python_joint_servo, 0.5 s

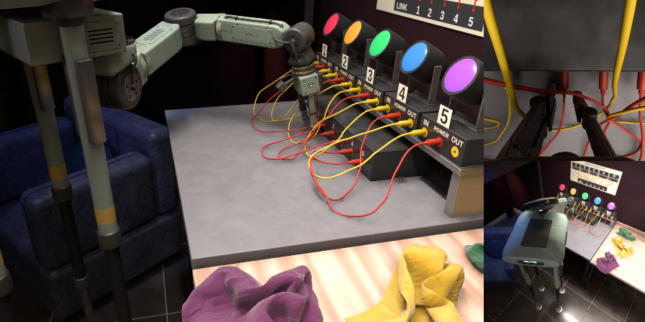R joints -32 103 89 103 -94 -79 -43, 739 -200 54, 19 -10 -98, -49 -87 0, 26. Torso joints 618. Base. Camera -224 -979 516, 60 67 -44, 75 -66 0
arm.servo_j([-0.554, 1.799, 1.554, 1.797, -1.648, -1.376, -0.745])
arm.gripper.move(0.026)
torso.move(0.618)
base.move(0.000, 0.000, 0.000)

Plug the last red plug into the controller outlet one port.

arm.servo_j([-0.745, 1.895, 1.371, 2.017, -1.791, -1.454, -0.806])
